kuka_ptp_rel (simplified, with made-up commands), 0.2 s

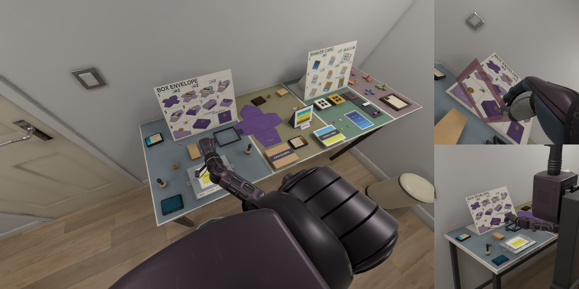R joints -8 18 -24 105 -62 -36 77, 482 -153 127, 69 -12 -71, 71 -9 70, 0, tips 13 35 104, 18 45 105, 3 43 105, -11 40 103, -24 41 92. Torso joints 862. Base. Head -29 57. Camera 113 -35 709, 47 -26 -84, -48 -88 0

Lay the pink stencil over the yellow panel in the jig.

PTP_REL {A1 -6.63, A2 3.02, A3 0.39, A4 6.35, A5 -0.05, A6 -0.38, A7 -1.91}
